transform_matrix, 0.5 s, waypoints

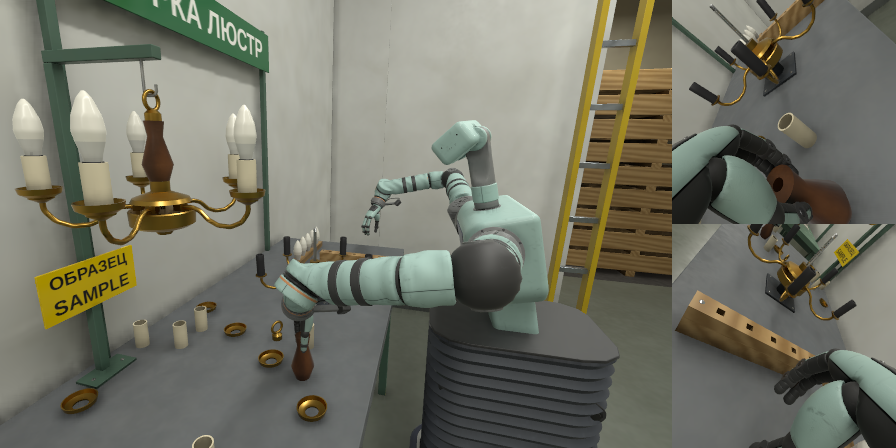R 462 -439 121, 0 0 -100, 50 87 0, 46, tips 13 10 105, 20 68 105, 5 68 106. L 472 377 84, 0 0 -100, -47 88 0, 21, tips 13 -23 104, 20 -56 105, 6 -56 105. Base. Camera 246 972 498, 25 -94 -24, -96 -26 2
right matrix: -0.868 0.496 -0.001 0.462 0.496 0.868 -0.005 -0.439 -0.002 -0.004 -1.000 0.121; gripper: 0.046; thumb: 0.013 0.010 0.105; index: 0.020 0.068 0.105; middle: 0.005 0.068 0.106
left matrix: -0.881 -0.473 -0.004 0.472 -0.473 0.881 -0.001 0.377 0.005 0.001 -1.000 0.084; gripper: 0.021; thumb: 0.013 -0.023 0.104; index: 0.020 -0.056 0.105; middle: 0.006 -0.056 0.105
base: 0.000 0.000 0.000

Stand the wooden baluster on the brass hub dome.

right matrix: -0.868 0.496 -0.001 0.462 0.496 0.868 -0.005 -0.439 -0.001 -0.004 -1.000 0.121; thumb: 0.012 0.009 0.105; middle: 0.005 0.069 0.106
left matrix: -0.881 -0.473 -0.004 0.473 -0.473 0.881 -0.001 0.377 0.004 0.001 -1.000 0.086; gripper: 0.003; thumb: 0.014 -0.036 0.100; index: 0.019 -0.047 0.103; middle: 0.005 -0.048 0.103
